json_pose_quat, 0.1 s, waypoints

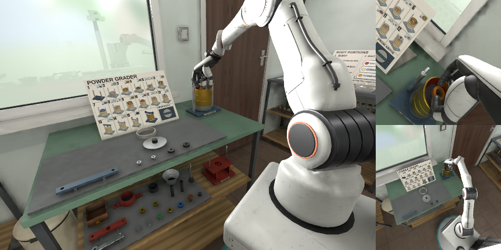R 699 -391 147, 1 0 -100, 100 -7 1, 16, tips 25 40 155, 25 91 157, 9 64 89, -14 60 80, -31 59 73. Base. Camera 56 403 392, 63 -64 -43, -73 -68 -6
{"arm": {"position": [0.699, -0.391, 0.147], "rotation": [0.001, 0.731, 0.682, 0.003], "gripper": 0.016, "thumb": [0.025, 0.040, 0.155], "index": [0.025, 0.091, 0.157], "middle": [0.009, 0.064, 0.089], "ring": [-0.014, 0.060, 0.080], "little": [-0.031, 0.059, 0.073]}, "base": [0.000, 0.000, 0.000]}

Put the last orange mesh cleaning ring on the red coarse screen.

{"arm": {"position": [0.699, -0.391, 0.148], "rotation": [0.001, 0.727, 0.686, -0.003], "gripper": 0.001, "thumb": [0.025, 0.046, 0.153], "index": [0.026, 0.085, 0.154], "ring": [-0.014, 0.060, 0.079]}}
